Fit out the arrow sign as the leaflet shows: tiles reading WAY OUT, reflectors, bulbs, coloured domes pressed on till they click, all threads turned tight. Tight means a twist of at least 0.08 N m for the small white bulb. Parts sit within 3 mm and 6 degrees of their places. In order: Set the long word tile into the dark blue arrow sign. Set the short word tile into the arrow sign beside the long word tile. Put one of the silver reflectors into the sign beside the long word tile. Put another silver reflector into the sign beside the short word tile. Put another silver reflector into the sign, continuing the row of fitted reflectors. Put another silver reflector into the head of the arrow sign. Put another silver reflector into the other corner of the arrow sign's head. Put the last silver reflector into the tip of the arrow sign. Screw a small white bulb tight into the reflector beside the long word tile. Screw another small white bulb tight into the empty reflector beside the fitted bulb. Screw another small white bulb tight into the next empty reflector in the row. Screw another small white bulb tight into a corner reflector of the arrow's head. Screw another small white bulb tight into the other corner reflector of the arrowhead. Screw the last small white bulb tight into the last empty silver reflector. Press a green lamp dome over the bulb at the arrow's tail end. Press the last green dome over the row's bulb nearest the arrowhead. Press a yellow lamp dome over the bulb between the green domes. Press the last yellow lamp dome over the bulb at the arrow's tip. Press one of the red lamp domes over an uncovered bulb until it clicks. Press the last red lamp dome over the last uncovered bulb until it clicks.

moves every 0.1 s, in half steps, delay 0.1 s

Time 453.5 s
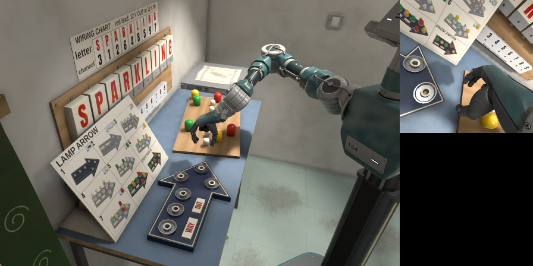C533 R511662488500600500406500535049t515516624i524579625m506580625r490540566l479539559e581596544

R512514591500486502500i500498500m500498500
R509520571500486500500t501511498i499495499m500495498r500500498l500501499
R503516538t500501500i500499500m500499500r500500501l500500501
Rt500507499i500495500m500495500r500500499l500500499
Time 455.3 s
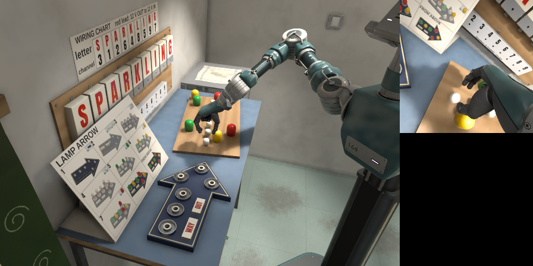C533 R514665509500600499403500523040t515520624i524574625m506575625r490540566l479539560e600586548

Re510534507
Re512534507
R498500496e512534507
Re508532505
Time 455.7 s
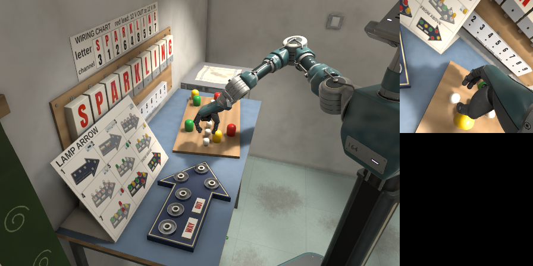C533 R514665509500600500403500523040t515520624i524574625m506575625r490540566l479539560e602593550

R498500498e506532502
R500500498e508534503
R500500498e510534503
hold
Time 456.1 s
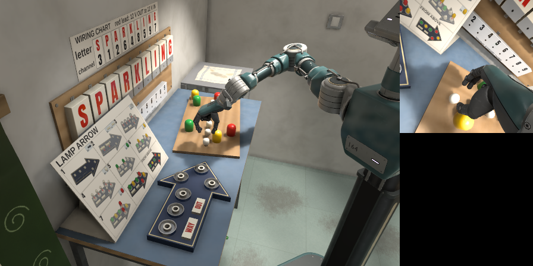C533 R513665509500600500403500523040t515520624i524574625m506575625r490540566l479539560e603600550

R500500498502500500500
hold
hold
R500532494
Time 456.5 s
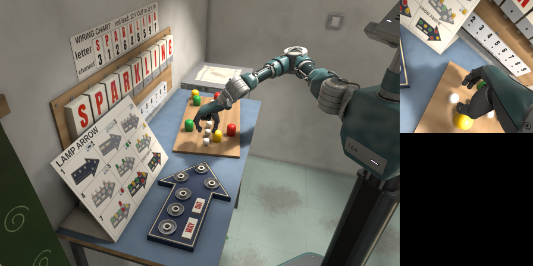C533 R514665510500600500403500523040t515520624i524574625m506575625r490540566l479539560e604603550

R502558494
R502562494
R502550496t500503500i500498500m500497500
R500534496t500509500i500492500m500492500
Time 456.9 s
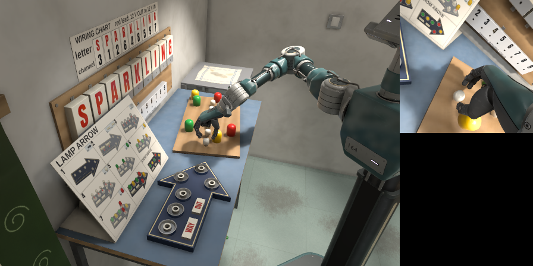C533 R514673509500600500403500523040t515520624i524575625m506575625r490540566l479539560e602602550

R498520496t500512500i500489500m500488500
R498510496t500512500i500488500m500488500
Rt500501500i500499500m500499500
Rt501508497i499499499m500498498r500500499l500500499
